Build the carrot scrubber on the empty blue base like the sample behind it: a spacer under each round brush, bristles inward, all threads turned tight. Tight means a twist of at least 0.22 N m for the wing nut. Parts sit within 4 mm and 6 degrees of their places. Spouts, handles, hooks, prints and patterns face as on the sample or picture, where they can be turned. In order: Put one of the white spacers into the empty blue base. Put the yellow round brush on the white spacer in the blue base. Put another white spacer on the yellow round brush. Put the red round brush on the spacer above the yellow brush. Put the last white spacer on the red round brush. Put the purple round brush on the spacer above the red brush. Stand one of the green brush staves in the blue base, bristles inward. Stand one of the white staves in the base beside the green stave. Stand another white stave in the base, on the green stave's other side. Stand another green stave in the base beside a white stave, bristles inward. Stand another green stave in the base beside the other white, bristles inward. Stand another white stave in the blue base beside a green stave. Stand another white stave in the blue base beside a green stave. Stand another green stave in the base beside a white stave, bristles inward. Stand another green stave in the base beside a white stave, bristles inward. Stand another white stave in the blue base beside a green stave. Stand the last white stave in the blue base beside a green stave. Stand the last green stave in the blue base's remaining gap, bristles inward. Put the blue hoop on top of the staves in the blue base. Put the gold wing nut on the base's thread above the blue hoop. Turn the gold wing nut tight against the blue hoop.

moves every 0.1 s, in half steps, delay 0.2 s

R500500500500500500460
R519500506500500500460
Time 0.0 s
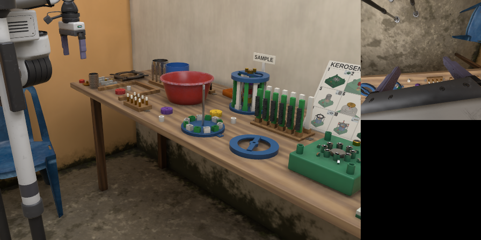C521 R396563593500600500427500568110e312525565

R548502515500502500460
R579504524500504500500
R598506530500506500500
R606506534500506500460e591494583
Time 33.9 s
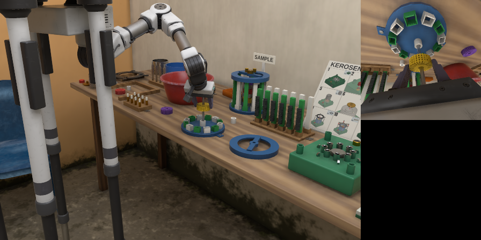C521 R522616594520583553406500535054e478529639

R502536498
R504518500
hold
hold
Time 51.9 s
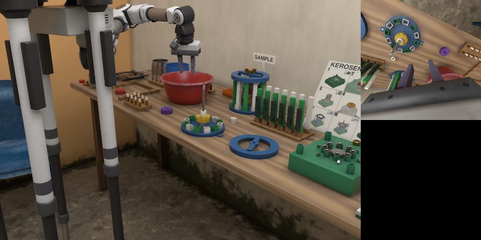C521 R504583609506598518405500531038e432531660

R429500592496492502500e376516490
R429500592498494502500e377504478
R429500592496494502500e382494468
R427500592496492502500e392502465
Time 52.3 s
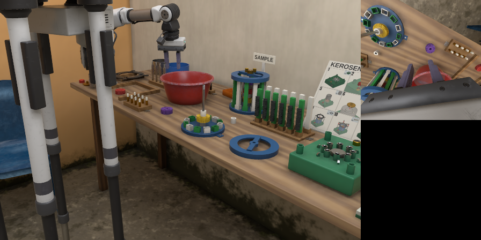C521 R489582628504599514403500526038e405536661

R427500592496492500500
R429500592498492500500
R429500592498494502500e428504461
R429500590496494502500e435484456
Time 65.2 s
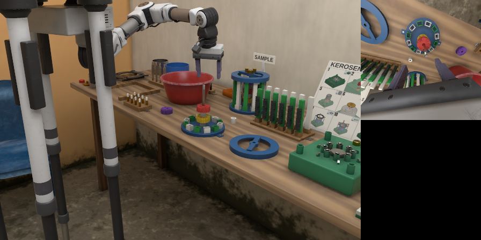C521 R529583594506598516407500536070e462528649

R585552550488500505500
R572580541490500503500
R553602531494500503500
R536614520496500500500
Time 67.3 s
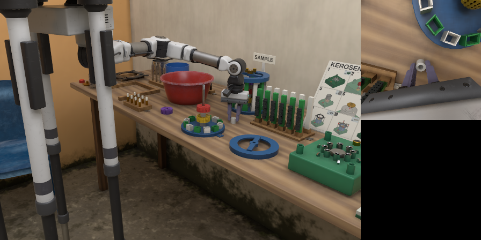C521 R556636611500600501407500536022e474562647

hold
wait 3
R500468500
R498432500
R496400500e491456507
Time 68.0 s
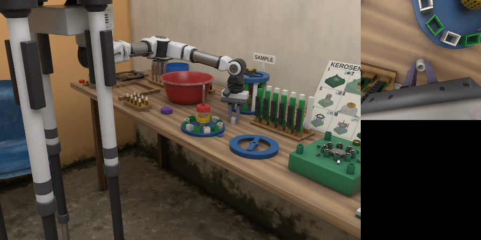C521 R556636611500600501407500536021e474562647

R492390499
R485386493
R475388488
R462392482
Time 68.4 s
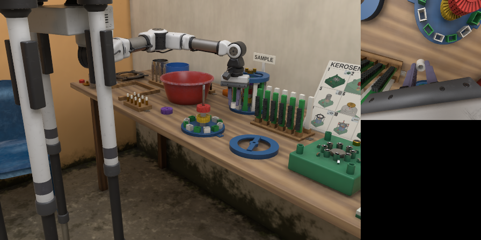C521 R555615610500600500407500536021e473554648

R449400475
R434414466
R420430460
R409450455
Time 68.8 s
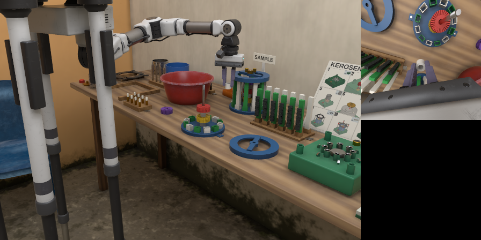C521 R547594606500600500407500536021e468542650

R405468453500500500500
R417486458
R434496466
R464500480
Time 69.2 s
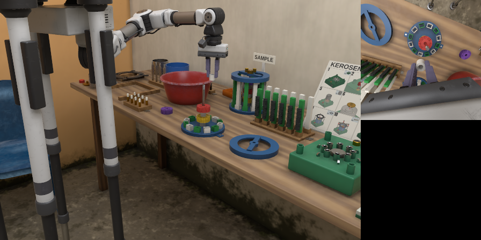C521 R530585598501600501407500536021e459535653

R487502491
hold
hold
R500510500
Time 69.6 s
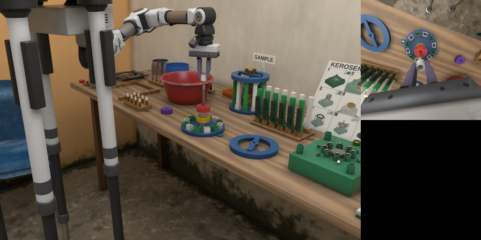C521 R522584593500600500407500536021e455534655

R500518500
R500522502
R500520502
R500516500
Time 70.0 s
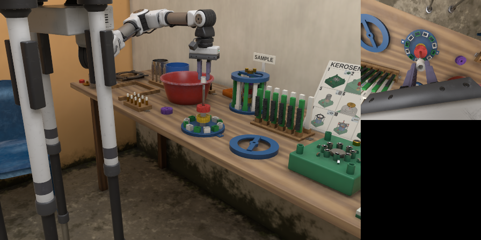C521 R522587593500600500407500536021e455535655

R502514498
R502510500
hold
hold
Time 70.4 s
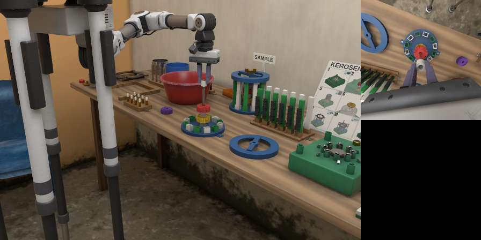C521 R522590593500600500407500536021e455536655

hold
R500522498
R500544498
R500560500
R500564500
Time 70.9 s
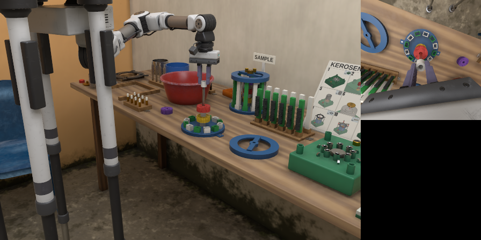C521 R522592593500600500407500536021e455537655

R500562500
R502554500
R502542500
R500528498
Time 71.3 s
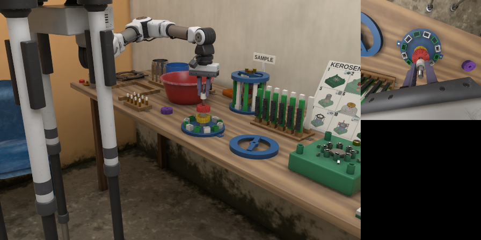C521 R522603593500600500407500536021e456543656

R500514498
hold
hold
R500502500500500500517
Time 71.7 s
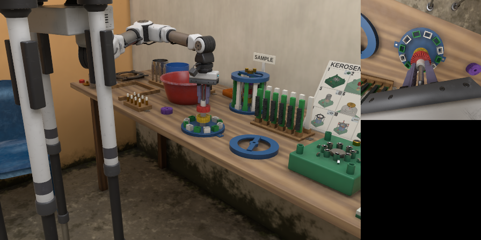C521 R522611593500600500407500536021e457546657

hold
hold
hold
hold
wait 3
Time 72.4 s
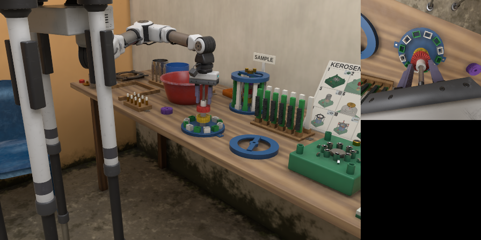C521 R522611593500600500407500536038e457546657

R500466500
R500432500
R500404502
R498398504
R491412511
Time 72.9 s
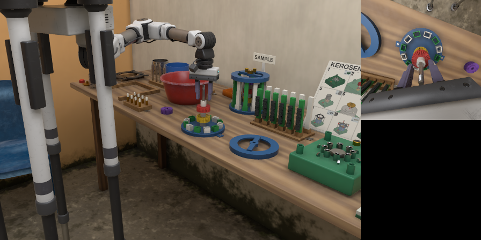C521 R522605593500600500407500536038e456543656

R480434524
R459458552
R441472576e407508532
R429484590
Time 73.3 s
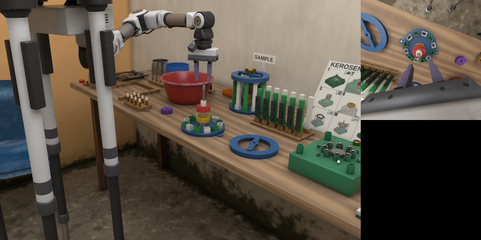C521 R520587595500600500407500536038e452535656

R427492592500500500540
R427500592
R427506592
R431520589e383500496
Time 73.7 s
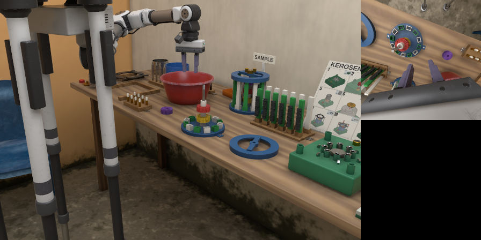C521 R507583612500600500407501536038e431537662

R434536585e388498489
R441556574
R450576563
R461594550
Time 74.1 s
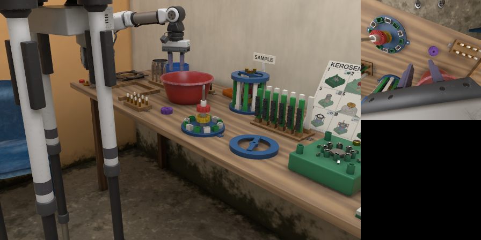C521 R492586631500600500407500536038e407540662

R472604537
R484610522
R491614513
R497610506
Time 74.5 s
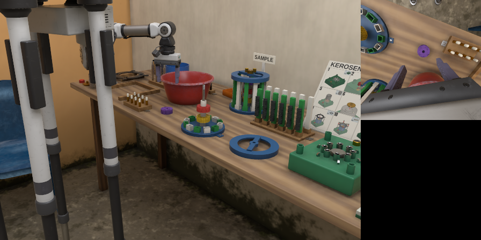C521 R483605642500600500407500536078e394550660

R500602502
R502584500
R502564498
R500536500e500524498
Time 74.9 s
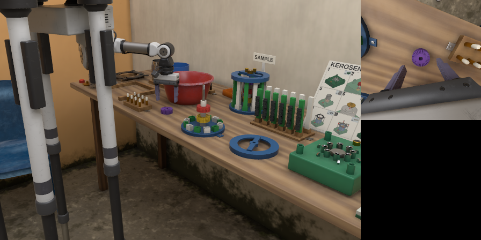C521 R482627643500600500407500536078e393561660

R500512500
hold
hold
R498502498500500500490
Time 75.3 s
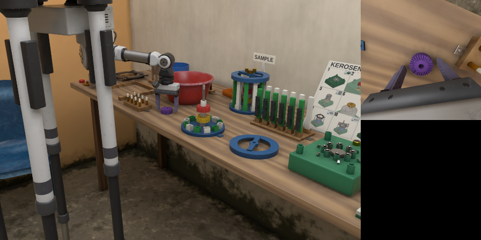C521 R482636643500600500407500536078e393566660

R498504498500500500460
R498502498500500500460
R500500500500500500460
R500500500500500500460
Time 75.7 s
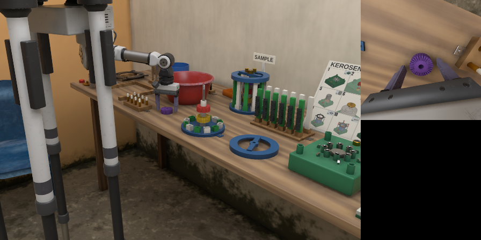C521 R482636643500600500407500536078e393566660

R500500500500500500460
R500500500500500500490
R500500500500500500490
R500500500500500500490
hold
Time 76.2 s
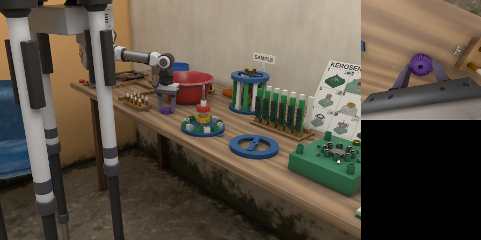C521 R482636643500600500407500536053e393566660

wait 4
R498468500
R498434500
R502404498
R505394491
R512390483e515448505
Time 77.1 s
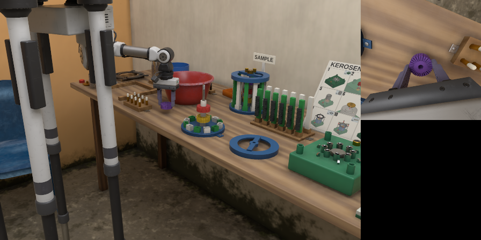C521 R482628643500600500407500536053e393563660

R519392474e529454507
R530398461e545454510
R539408450e557448510
R550424437
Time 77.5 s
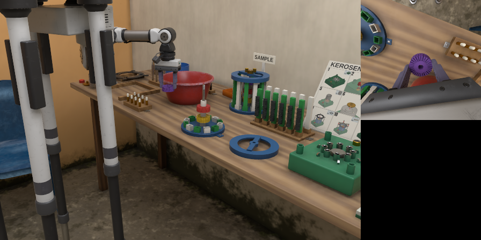C521 R485605639500600500407500536053e396552661

R557434430
R564450421
R568460417
R570474413
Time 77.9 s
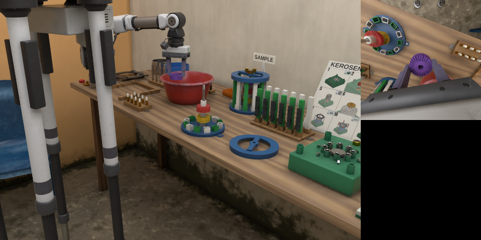C521 R495590626500600500407500536053e410542663

R569482411
R571492410
R570498413
R559502426
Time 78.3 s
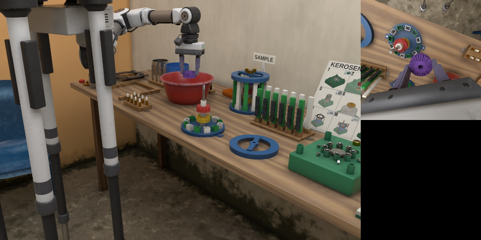C521 R510585608500600500407500536053e433534661

R546502441
R527500467
hold
R500500500
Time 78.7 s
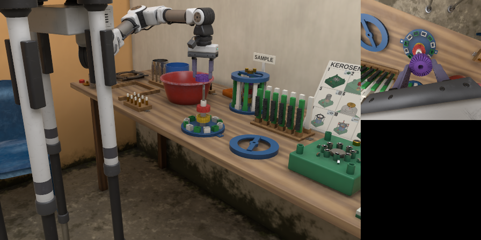C521 R521585593500600500407500536053e452531655

hold
hold
R500508502
R498516502
R498518502
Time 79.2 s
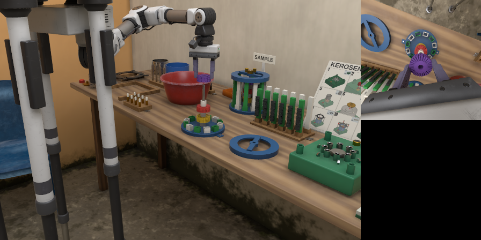C521 R522585593501600500407500536053e454531654

R500516500
R502516500
R502514500
R500508500
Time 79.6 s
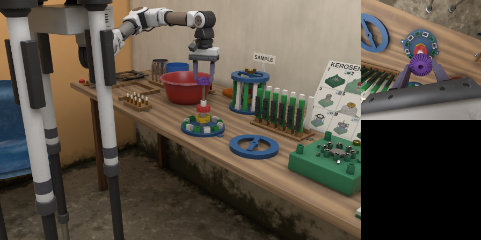C521 R521588593500600500407500536053e454533655

hold
hold
R500524500
R500548500
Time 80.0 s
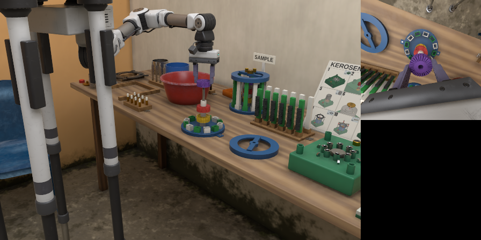C521 R522590593501600500407500536053e454533655

R500562500
R500560498
R500546498
R500530498
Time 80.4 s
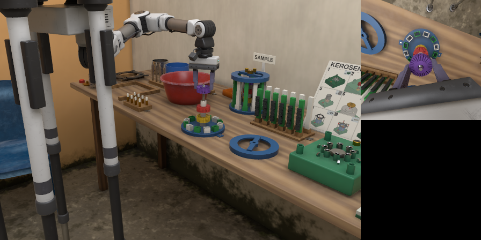C521 R522596593500600500407500536053e455537656

R500516500
hold
hold
hold
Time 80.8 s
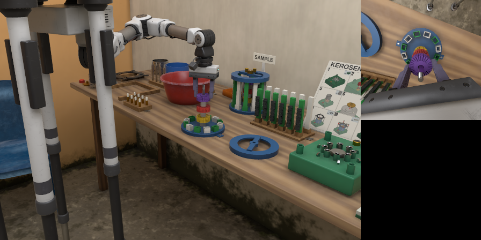C521 R522605593501600501407500536053e456540656

R500498500500500500517
hold
hold
hold
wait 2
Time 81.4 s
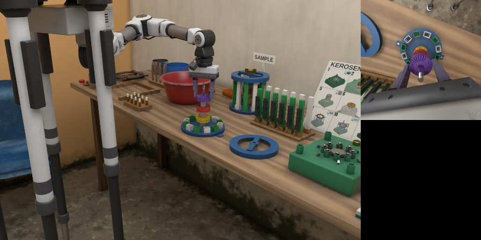C521 R522605593500600500407500536063e456540656

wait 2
R500476500
R500448500
R498422500
R498412502
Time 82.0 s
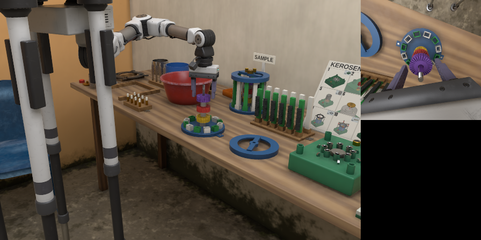C521 R522604593500600500407500536070e456540656

R498420502
R500440500
R500468500
R500488500
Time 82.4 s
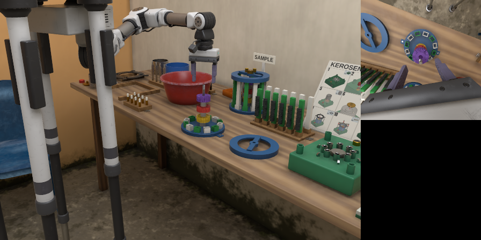C521 R521587593501600500407501536070e454532655

hold
hold
hold
B499498499
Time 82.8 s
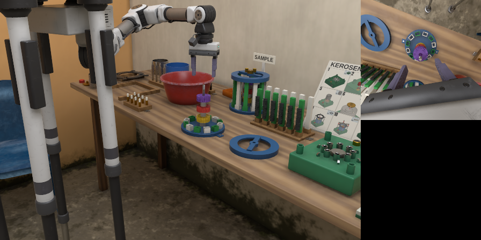C521 R521583593500600500407500536070e454530654

B498493496
B498487493
B497482490
B496478487
B495473485
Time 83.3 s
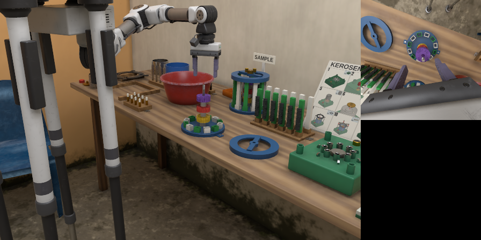C521 R523583591501600500407501536070e457530652

B495469483
B494465481
B493462478
B492459477
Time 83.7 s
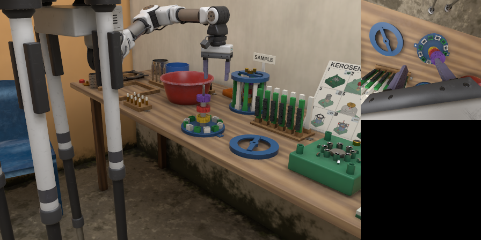C521 R534583577501600500409500540070e470530641

B492457476
B492456475
B491455474
B491455474
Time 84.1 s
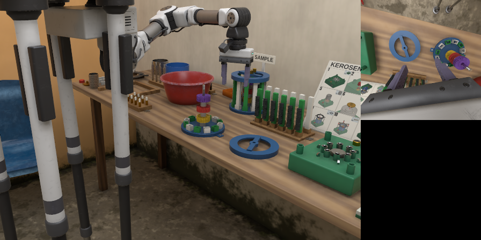C521 R549583556501600500411500546070e489530624

B491455475
B492456475
R500500500 B492458476
B493460477
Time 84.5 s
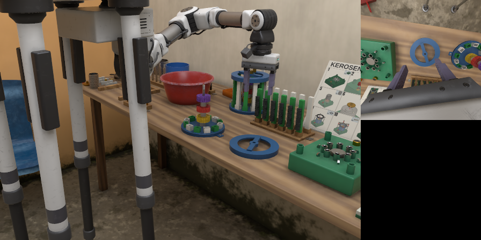C521 R565583531500600500415500553070e510530603

B493463479
B494466481
B495470483
B496474486
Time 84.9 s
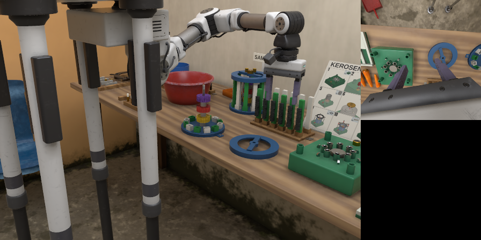C521 R577583507500600500419500558070e527530583

B496478488
B497483491
B498488493
hold
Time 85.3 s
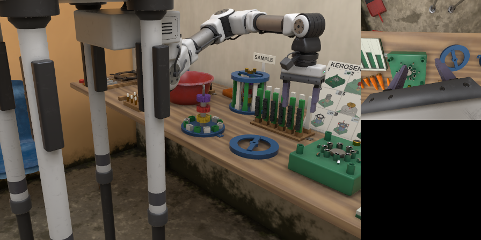C521 R585583491500600500421500562070e538530569

hold
hold
hold
hold
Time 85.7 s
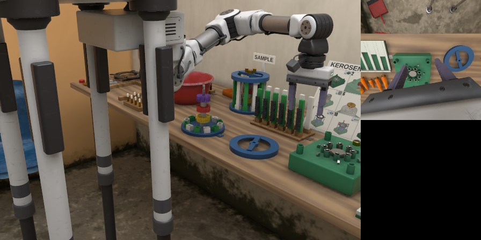C521 R586583487500600500422500563070e541530565

hold
hold
R499502530500490500464
R498504562500480500500
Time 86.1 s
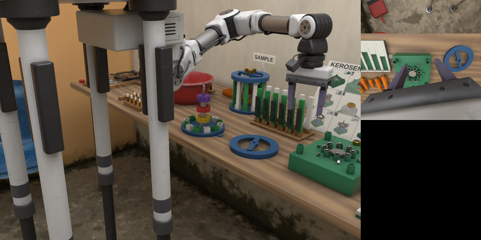C521 R586583487501600500422500563070e540530566

R497504593500470500500
R497504605500466500500
R497506611500464500500
R497506613500462500500
